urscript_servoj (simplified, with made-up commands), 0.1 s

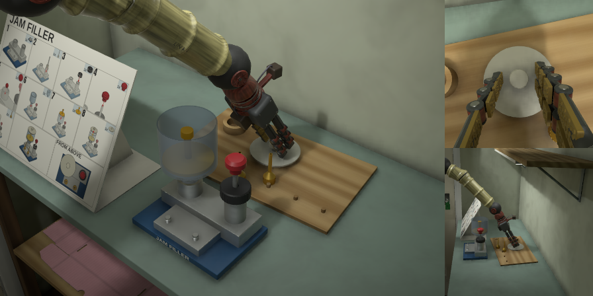R joints -4 63 28 41 10 17 165, 928 83 52, 50 9 -86, 18 -98 1, 47. Torso joints 404. Camera 282 -686 810, 44 66 -62, 83 -55 0
servoj([-0.0760, 1.1055, 0.4933, 0.7204, 0.1716, 0.2896, 2.8824])
rq_move(164)
set_torso([0.404])

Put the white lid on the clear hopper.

servoj([-0.0753, 1.1030, 0.4980, 0.7198, 0.1846, 0.2831, 2.8707])
